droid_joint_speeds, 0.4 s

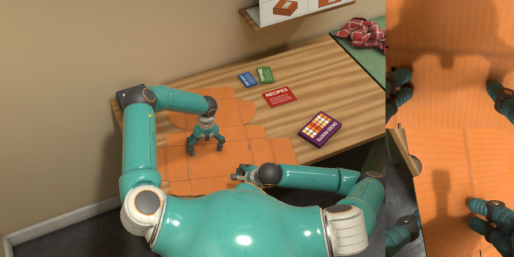R joints 57 41 -69 127 32 -77 85, 377 -16 18, 40 31 -86, 90 6 44, 43, tips 0 -32 146, 12 28 146, -12 28 146. L joints 107 37 -119 81 112 -52 155, 514 120 19, 0 1 -100, 19 -98 -1, 83, tips 0 50 145, 12 -50 147, -12 -50 146. Torso joints 473. Base. Camera -506 47 1364, 64 7 -77, 9 -100 -2

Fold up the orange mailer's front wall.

[0.53, -0.29, 0.14, -0.42, 0.77, -0.48, -0.23, 0.81, 0.000, 0.010, -0.002, 0.000, -0.008, -0.001, 0.000, -0.008, -0.001, 0.01, 0.01, 0.00, 0.01, 0.00, 0.00, 0.01, 0.33, 0.000, 0.000, 0.000, 0.000, 0.000, 0.000, 0.000, 0.000, 0.000, -0.001, 0.000, 0.000, 0.000]
